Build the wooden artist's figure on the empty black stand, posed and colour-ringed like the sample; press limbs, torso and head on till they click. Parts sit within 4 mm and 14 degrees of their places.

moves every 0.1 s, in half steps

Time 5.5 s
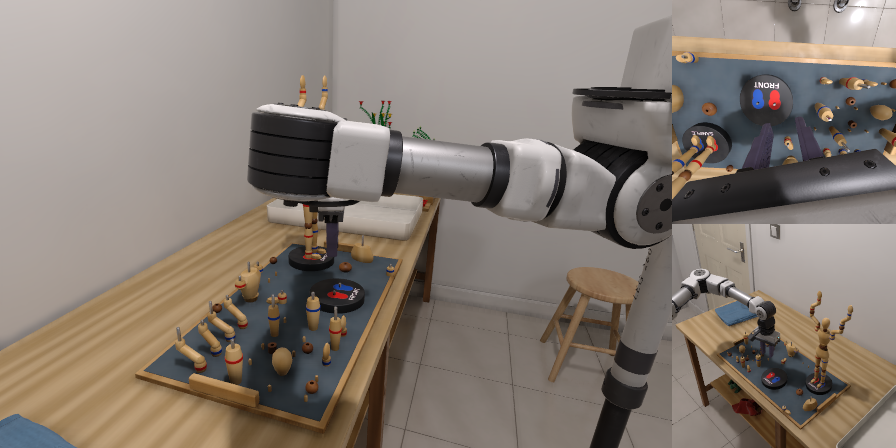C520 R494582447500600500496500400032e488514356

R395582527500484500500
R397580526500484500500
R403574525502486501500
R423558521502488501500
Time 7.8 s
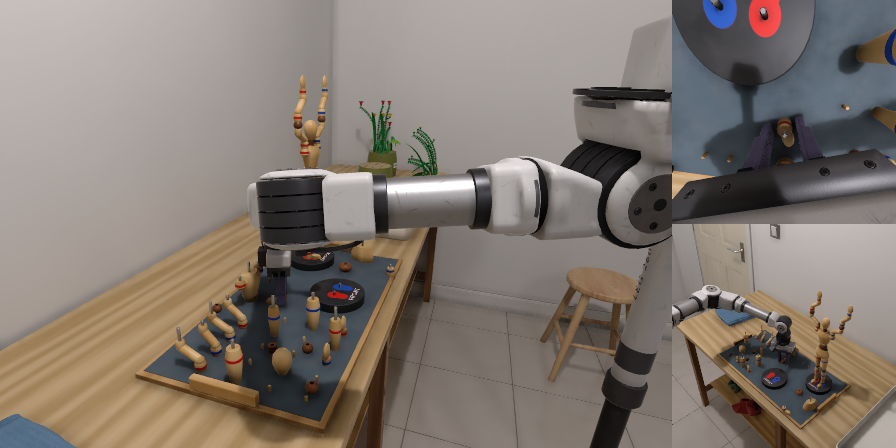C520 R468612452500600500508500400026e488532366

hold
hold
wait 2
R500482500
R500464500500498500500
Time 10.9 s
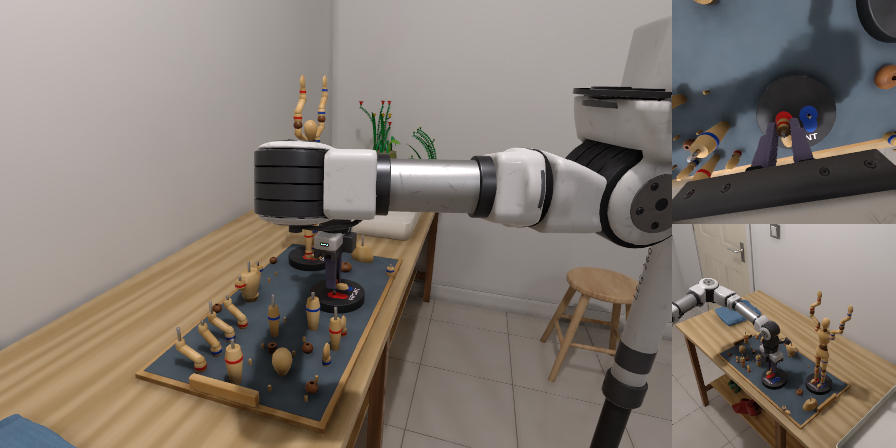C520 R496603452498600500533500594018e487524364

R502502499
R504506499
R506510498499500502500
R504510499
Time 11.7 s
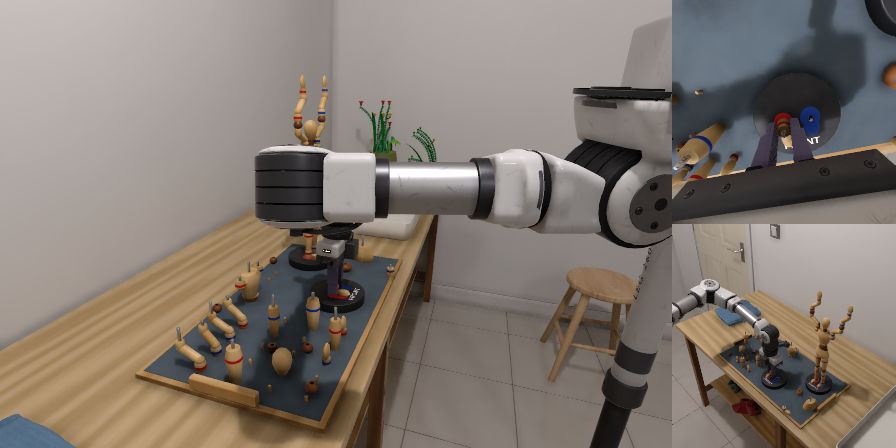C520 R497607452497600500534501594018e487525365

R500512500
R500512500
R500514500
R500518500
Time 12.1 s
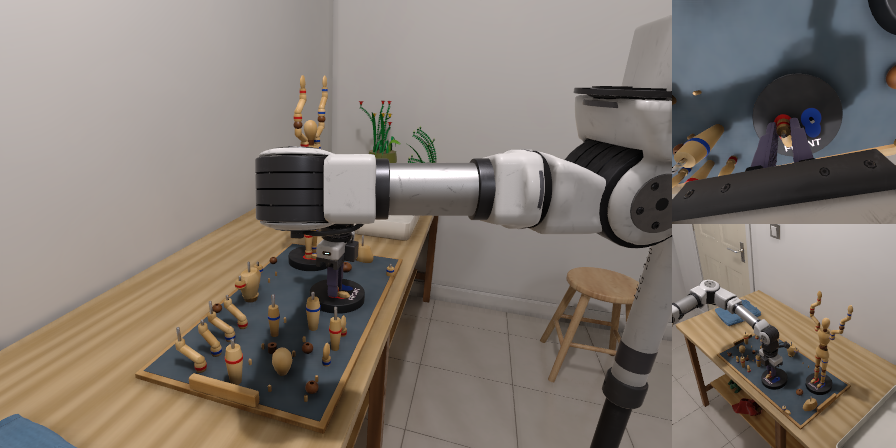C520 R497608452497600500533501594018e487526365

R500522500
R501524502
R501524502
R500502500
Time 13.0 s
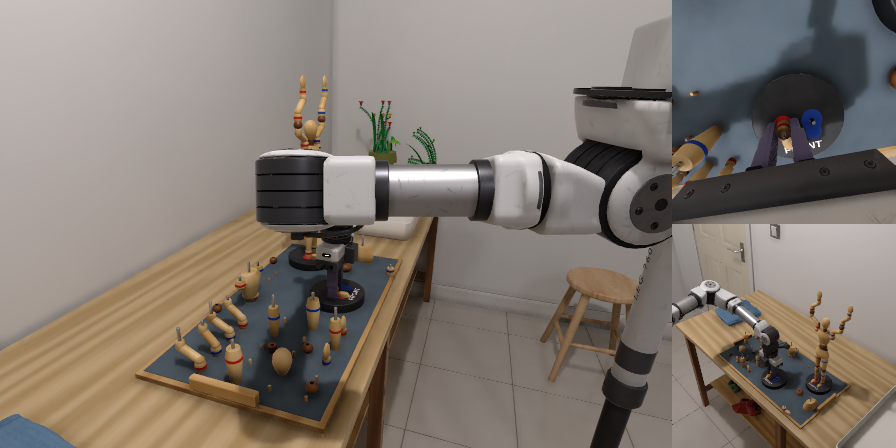C520 R497609452497600500533501594018e487527365

R500500500
hold
hold
hold
R500500500500500500511
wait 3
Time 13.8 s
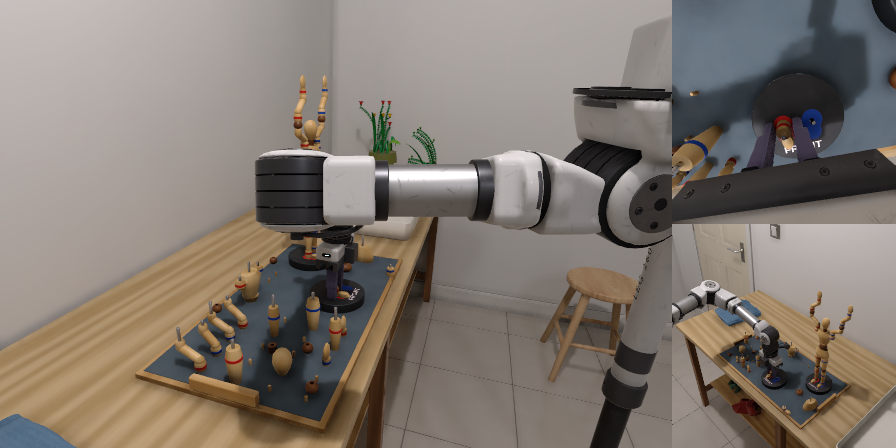C520 R497609452497600500533501594025e487526365

hold
R500484500
R501466502
R505446503500506500500
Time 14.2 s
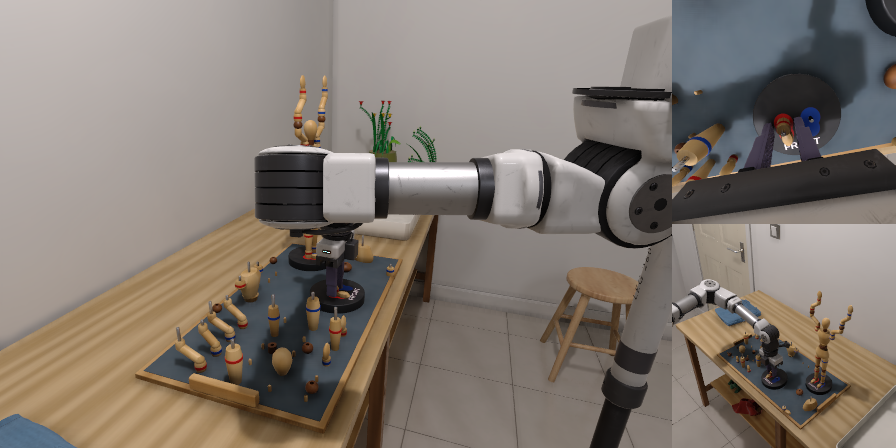C520 R497606452497600500533501594029e487525365

R512438507500514500500
R534448523500532500500
R558470539499548498503
R575492551499564498500
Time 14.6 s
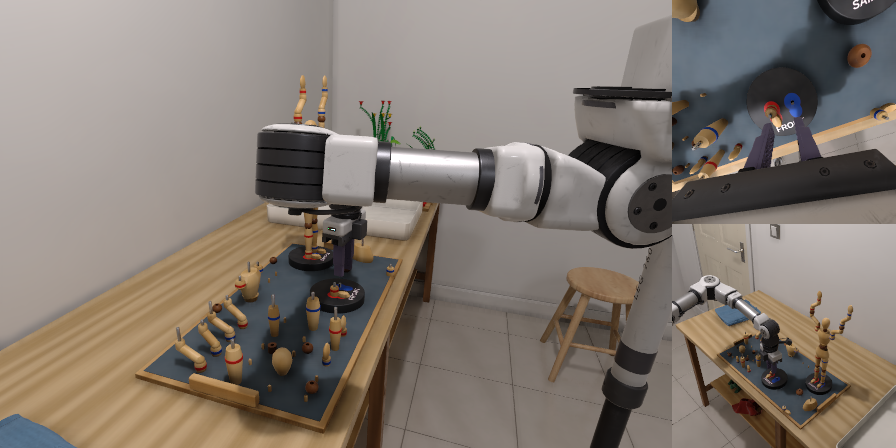C520 R504596456498600500551501586029e487520369

R577502555499570498500
R573506556499576498500
R567510557501578498500
R560514562501578498500
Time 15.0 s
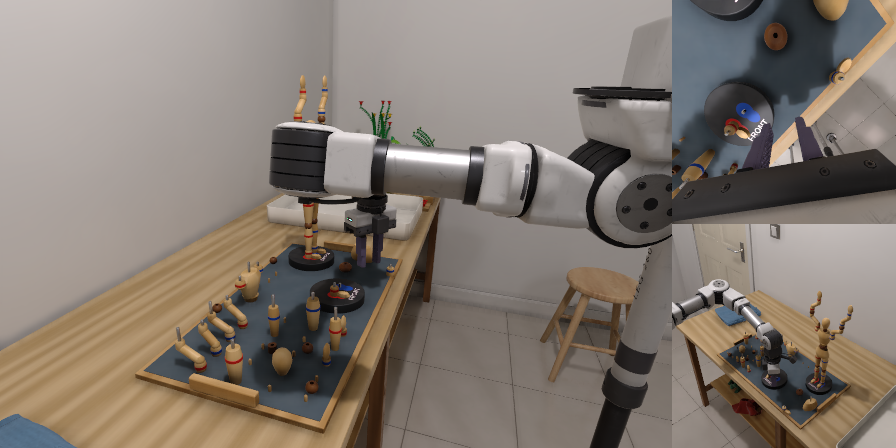C520 R518597468499600500587501549032e490521383

R555516565501578498500
R550518569500574500500
R548522569500568500500
R540520559500554500500
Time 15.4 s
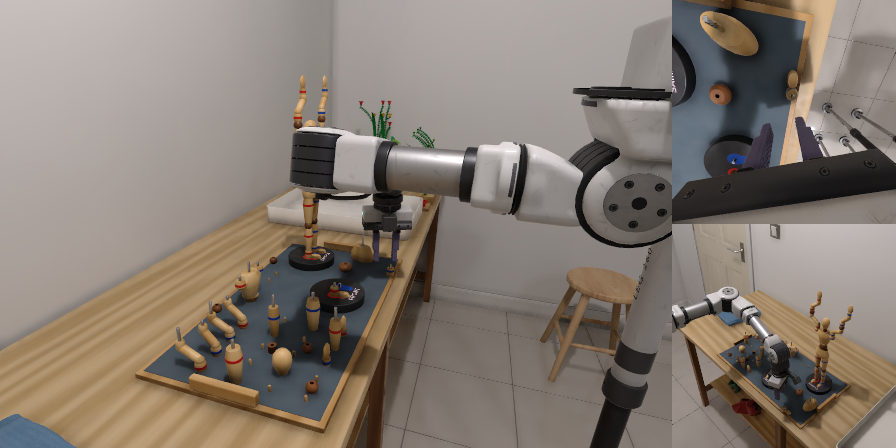C520 R529600481500600500600500500032e495524399

R529516541502540499500
R515508523502522499500
hold
hold
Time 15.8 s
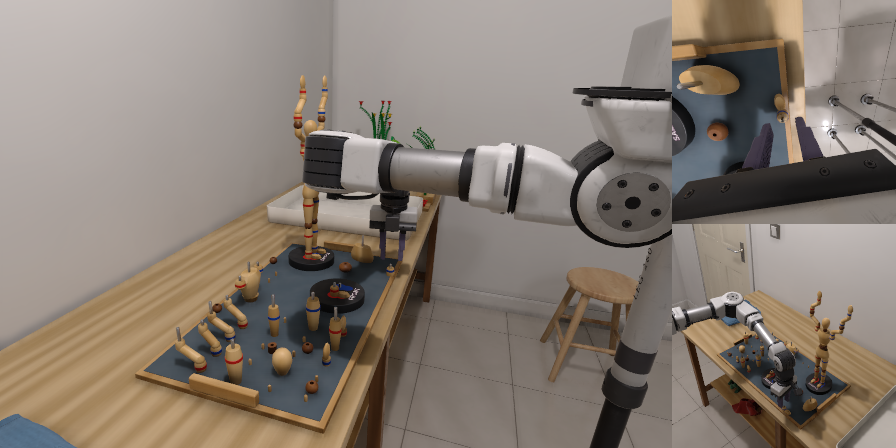C520 R533602487500600500598500481032e498526405

hold
R499516498500502500500
R498532499500506500500
R499544498
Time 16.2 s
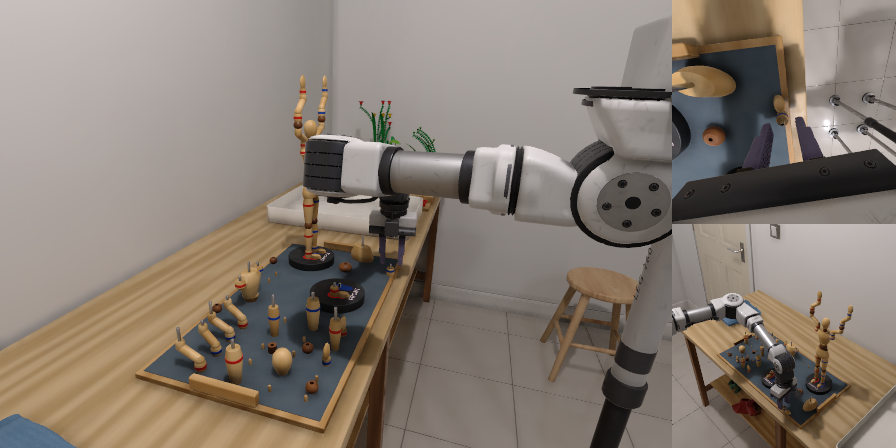C520 R533605487500600500598500479032e498528405

R500540500
R500532500
R500520500
R500508500
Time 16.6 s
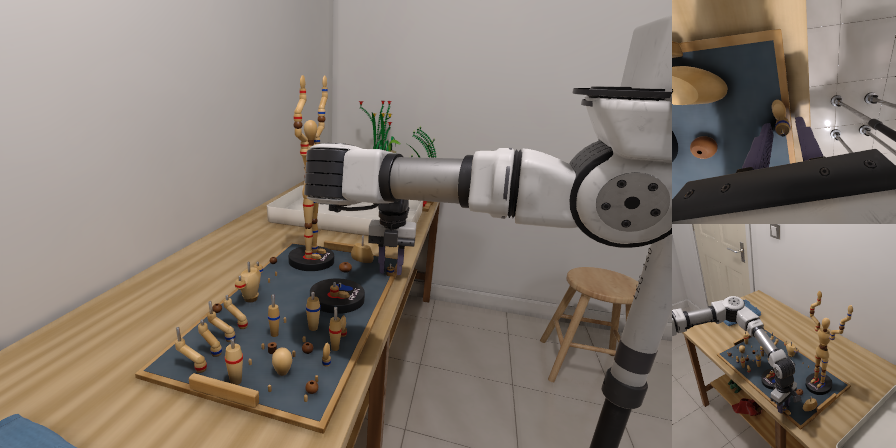C520 R533612487500600500598500478032e499531406

hold
R500500500
R500500500500500500468
hold
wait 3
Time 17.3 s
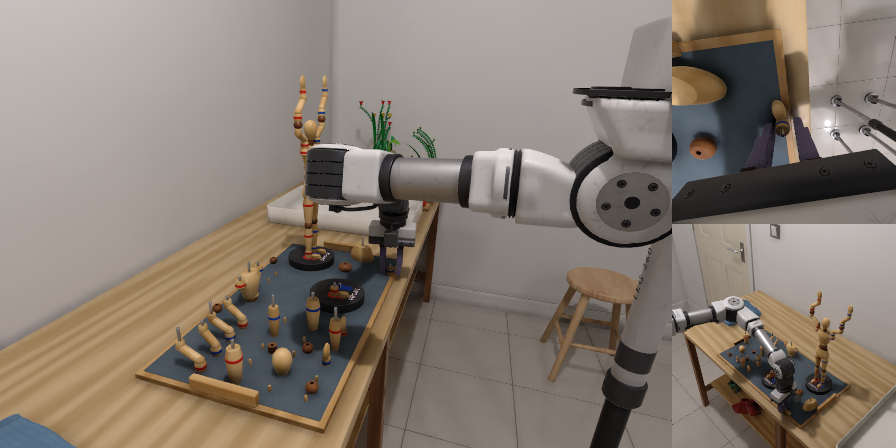C520 R533612487500600500598500478020e499531406

hold
hold
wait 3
R500486500
R498470501
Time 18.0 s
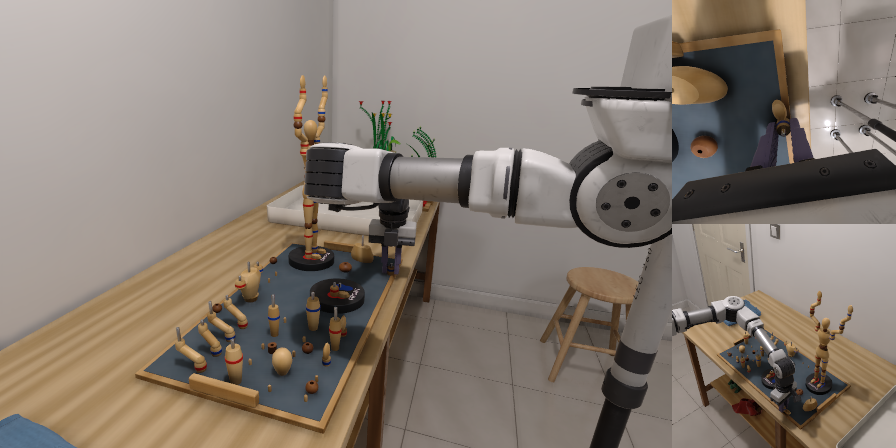C520 R533611487500600500598500478018e498531406

R498456499500504500500
R494454493500508500500
R485460486500522500500
R473464479500538500500
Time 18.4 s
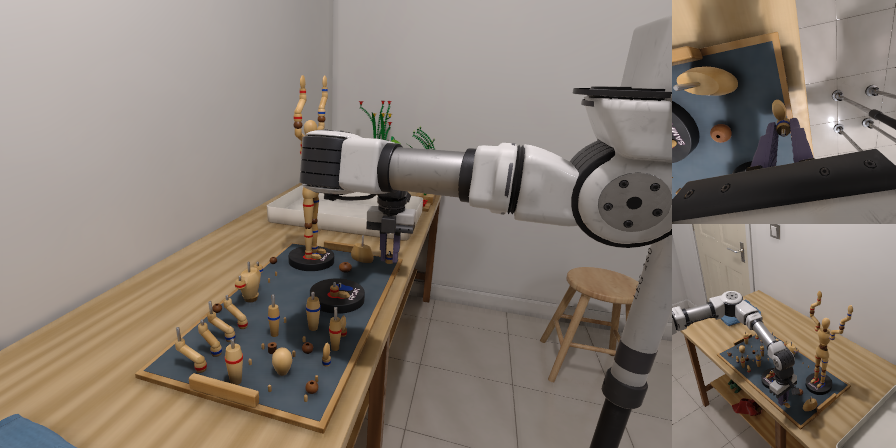C520 R531603486500600500596500472018e497526404

R464470469500556500500
R456472465502568499500
R452478466502576499500
R453484468501580502500
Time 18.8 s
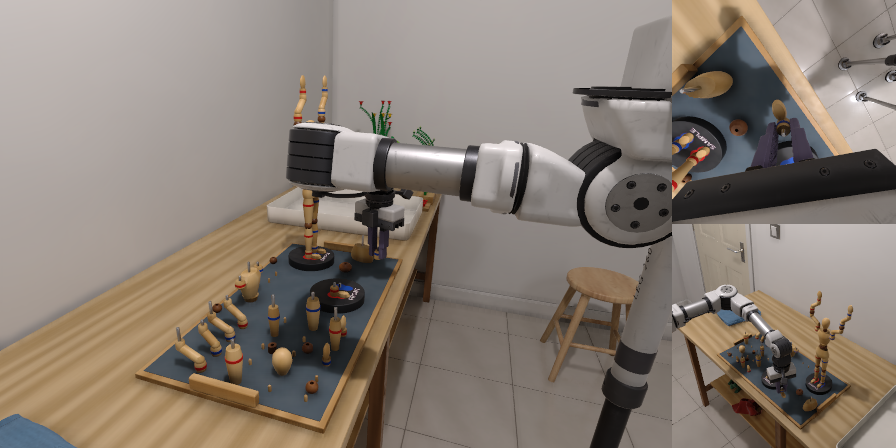C520 R522597478500600500570500428018e493522395

R453494468501580502500
R453500468501580502500
R452506464500580500500e486508454
R451508462501578502500
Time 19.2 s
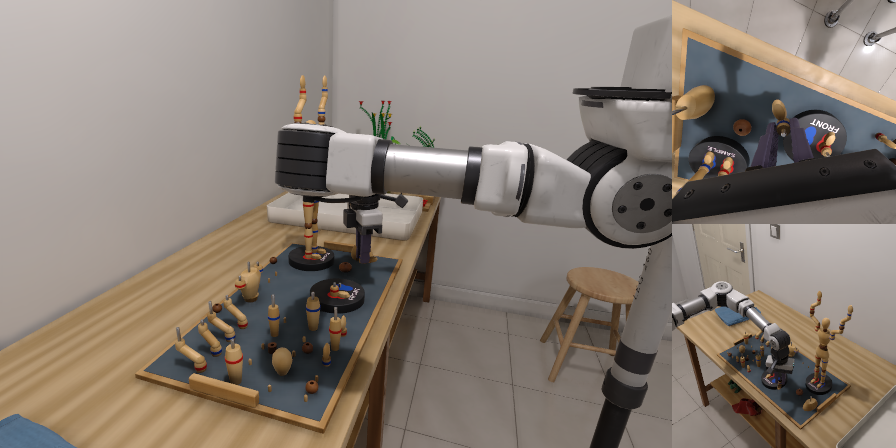C520 R512597471499600500521500402018e490522386

R450508457501576502500
R449508455501572502500
R454510457500562500500
R463512465500548500500
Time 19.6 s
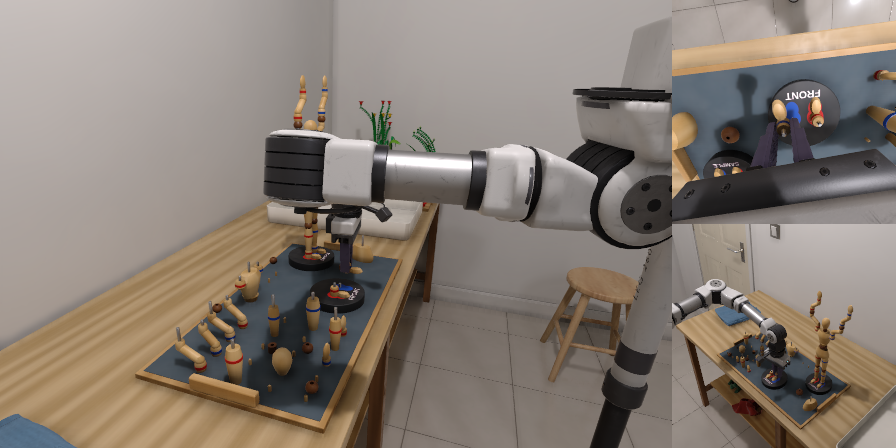C520 R503599463499600500475500403018e488522376

R477520480500530500500
R491526492500516500500
R498520499
R500508500
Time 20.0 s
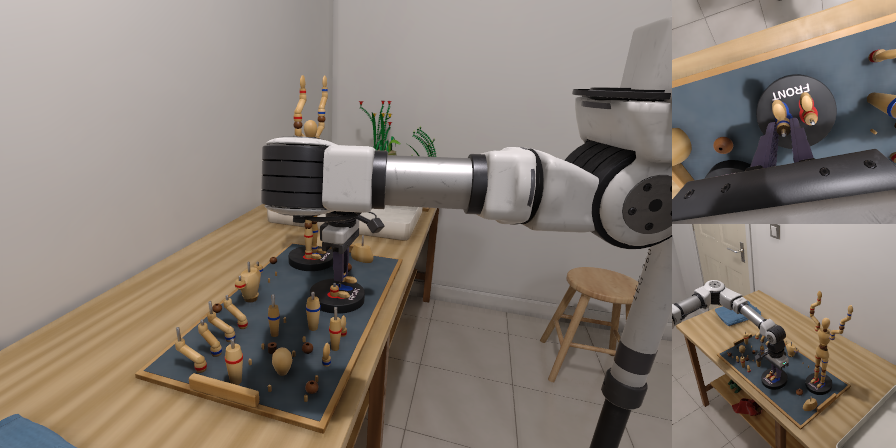C520 R501603461499600500465500406018e488524373

hold
hold
R498502501501500502500
R497506503499500504500
R495510504497500505500
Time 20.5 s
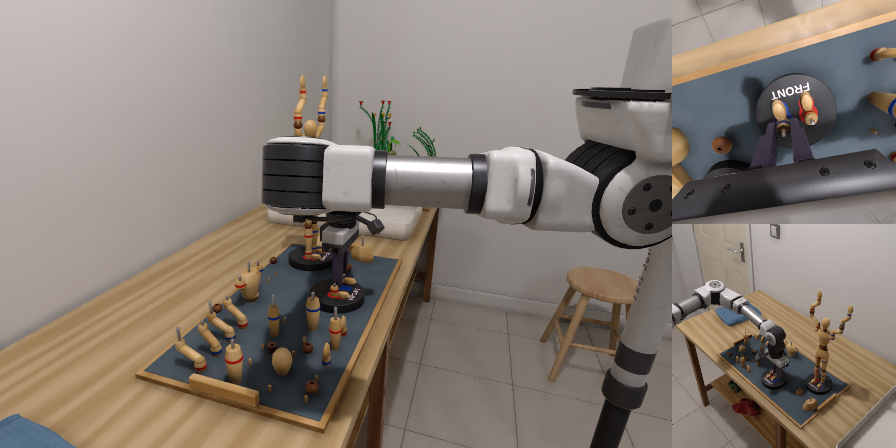C520 R500603461497600500465499406018e488524373

R497512503
R498512501
R500512500
R500512500
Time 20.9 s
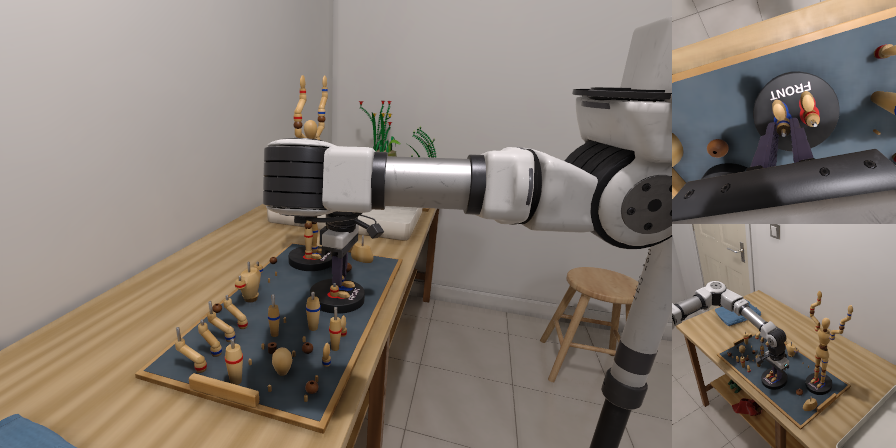C520 R500606461496600499465498406018e488525375

R500512500
R500512500
R500512500
R500516500
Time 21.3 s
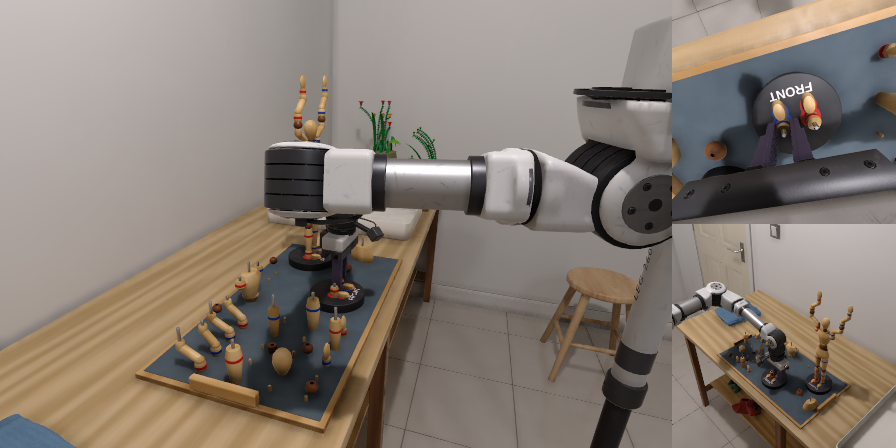C520 R500607461496600499465498406018e488526375

R500518500
R500524500
R500526500
R502526501
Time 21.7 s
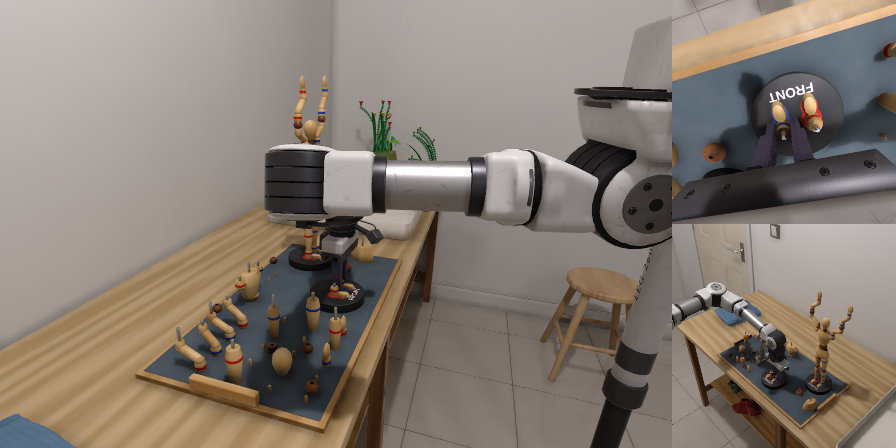C520 R500608461496600500465499406019e488527375

R500502500
hold
hold
hold
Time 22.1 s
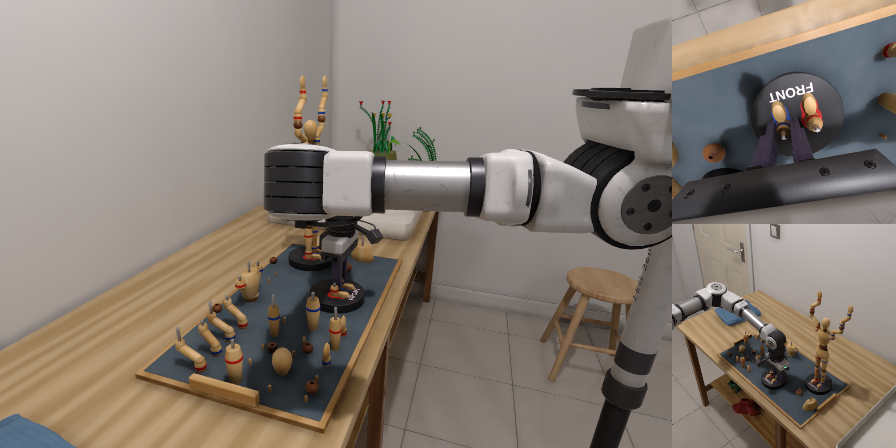C520 R500608461497600499465498406018e488527375

hold
hold
R500500500500500500500
hold
hold
hold
R500500500500500500511
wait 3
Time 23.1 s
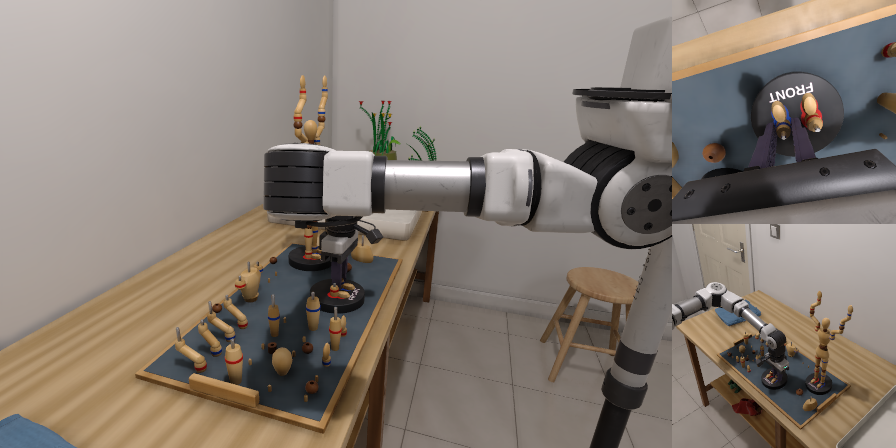C520 R500608461497600500465498406029e488527375

hold
hold
R500498500
R500484500499500502500
R500464500
